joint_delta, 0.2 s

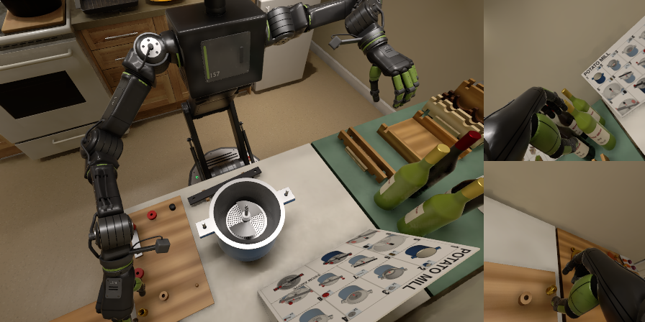R joints 49 47 -35 70 34 -64 36, 633 -459 86, 10 -2 -99, 90 -43 10, 28, tips 15 17 124, 15 76 125, 7 44 74, -10 40 66, -21 39 60. L joints 140 80 -120 132 54 -64 58, 473 316 339, 45 10 -89, -89 3 -45, 51, tips 15 -14 124, 21 -80 125, 4 -80 126, -13 -80 122, -28 -82 109. Torso joints 406. Base. Camera 775 -247 759, -53 24 -81, 40 91 0

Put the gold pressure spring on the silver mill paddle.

R543470491416510473472499t500500500m500500500r500500500l500500500 L501501500501501499499499t500501500i500500500m500499500r500500500 B500500500
